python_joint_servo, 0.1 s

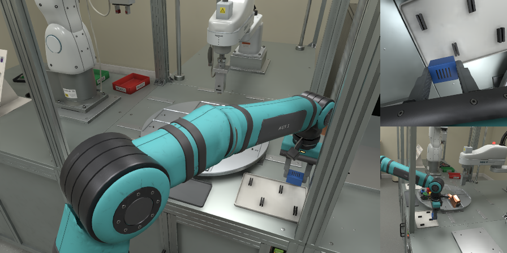R joints 50 22 81 0 77 -24, 584 -621 68, 0 0 -100, 44 90 0, 43. Base. Camera -47 -308 647, 84 0 -54, 0 -100 0
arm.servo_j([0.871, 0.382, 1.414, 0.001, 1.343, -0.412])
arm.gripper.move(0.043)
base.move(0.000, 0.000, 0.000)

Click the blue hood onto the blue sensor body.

arm.servo_j([0.791, 0.319, 1.451, 0.000, 1.371, -0.349])
arm.gripper.move(0.032)
